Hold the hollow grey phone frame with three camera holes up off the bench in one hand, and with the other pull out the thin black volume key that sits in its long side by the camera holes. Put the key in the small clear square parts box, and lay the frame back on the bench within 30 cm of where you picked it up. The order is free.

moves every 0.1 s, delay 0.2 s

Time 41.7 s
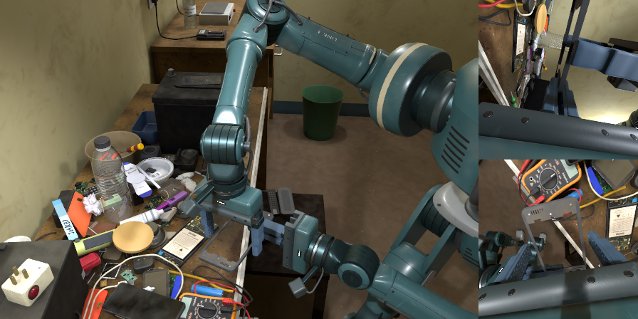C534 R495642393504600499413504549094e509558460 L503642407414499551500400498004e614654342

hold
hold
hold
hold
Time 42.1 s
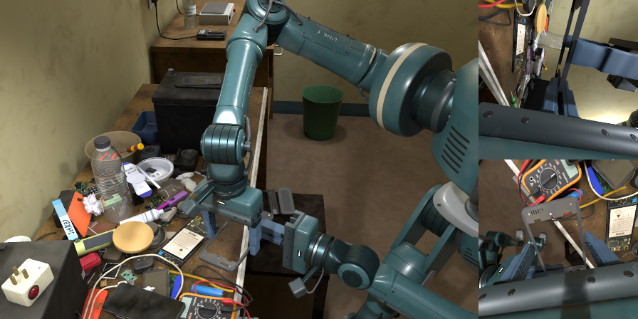C534 R495642393504600499413504549079e509558460 L503642407414499551500400498004e614654342

hold
R500500500
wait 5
R501500500
hold
R501500499
hold
hold
L500500501500500500526
hold
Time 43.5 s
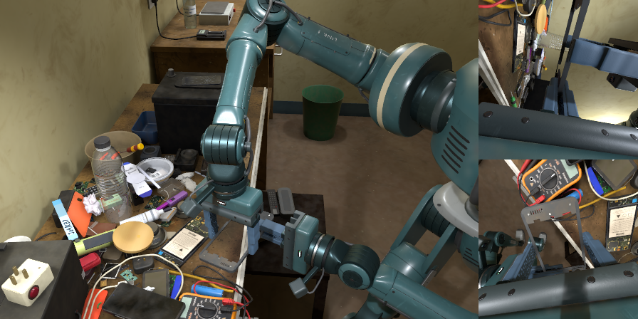C534 R495642393504600499413504549077e509558460 L503642407414499551500400498004e615655342

hold
hold
hold
hold
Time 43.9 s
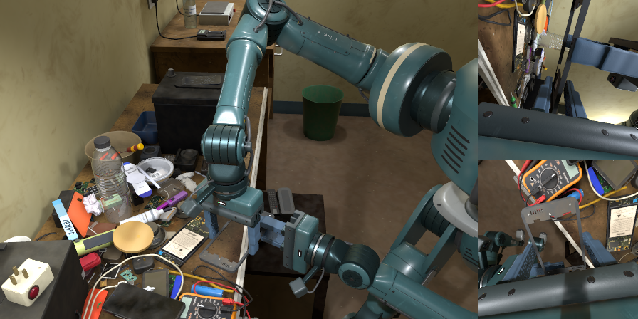C534 R495642393504600499413504549077e509558460 L503642407414499551500400498025e615655342

R498500502 L501500499
R487501508 L509500494e510505497
R476502515 L519500489e520509494
R478506519500497500500 L524500486e525511494
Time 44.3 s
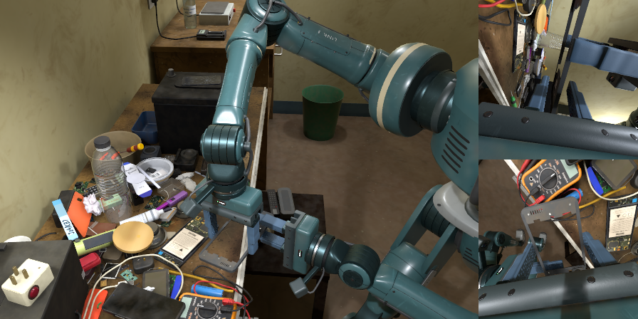C534 R494643394504600499413504549077e509558460 L504641406414499551500400498030e615655342

R487511521500492501500 L524501485e527510495
R499516521500488501500 L525501486e527509494
R508519521500485502500 L523500487e524506491
R512520522500483502500 L514500491e514502493
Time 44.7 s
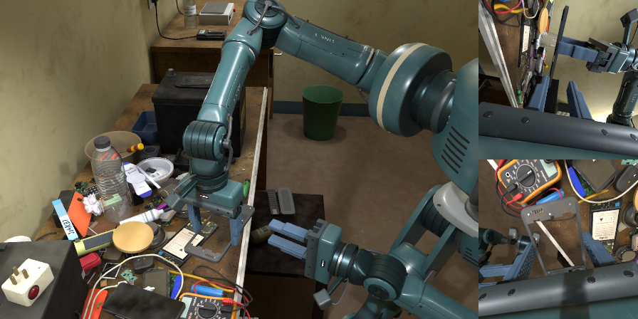C534 R487646402504600499409504542077e509562466 L514642400414499551500400498030e625659339

R513521522500483502500 Le504500498
R512523520500484501500
R510525517500486501500
R507529511500491501500
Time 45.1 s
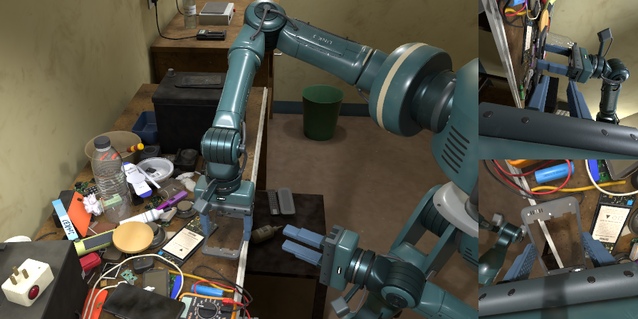C534 R492656411501600499402501517077e510566475 L519642397414499551500400498030e632661337

R503532505500496500500e494503488
R501527501500498500500e494496482
R500518500e495497482
R500509500e498497492
